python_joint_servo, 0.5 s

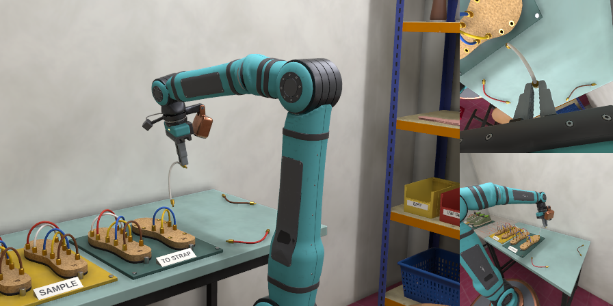R joints -2 -10 110 -12 80 111, 555 -28 206, 0 -21 -98, 96 -27 6, 10. Camera -980 1003 627, 77 -61 -21, -62 -79 1
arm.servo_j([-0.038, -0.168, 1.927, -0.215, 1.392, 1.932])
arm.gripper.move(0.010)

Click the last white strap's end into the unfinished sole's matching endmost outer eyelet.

arm.servo_j([-0.212, -0.119, 1.910, -0.056, 1.298, 2.042])
arm.gripper.move(0.000)
